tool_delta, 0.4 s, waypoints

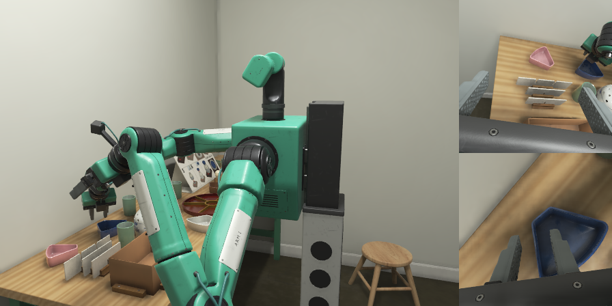R -496 478 1210, -27 84 48, 87 0 49, 36. L -339 242 824, -70 56 44, 45 -13 88, 110. Base. Camera 559, 0 20 98, 100 1 0

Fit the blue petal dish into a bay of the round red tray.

R469495541500500500500 L500500500 B500500500
